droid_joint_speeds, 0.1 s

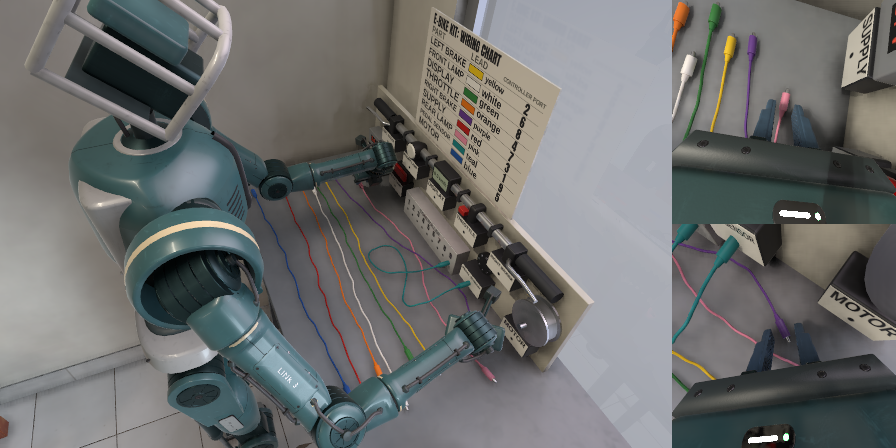R joints 26 31 -22 78 53 -63 -40, 574 -256 33, 45 36 -82, 72 -68 10, 30. L joints 39 0 -5 56 -32 -97 89, 559 333 41, 0 58 -81, 100 -1 -1, 24. Torso joints 507. Base. Camera 87 -647 908, 26 67 -70, 93 -36 0

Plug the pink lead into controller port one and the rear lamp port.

[0.01, -0.06, -0.03, -0.11, -0.01, 0.08, -0.07, 0.73, 0.00, 0.00, 0.00, 0.01, 0.00, 0.00, 0.00, 0.78, 0.000, 0.000, 0.000, 0.00]
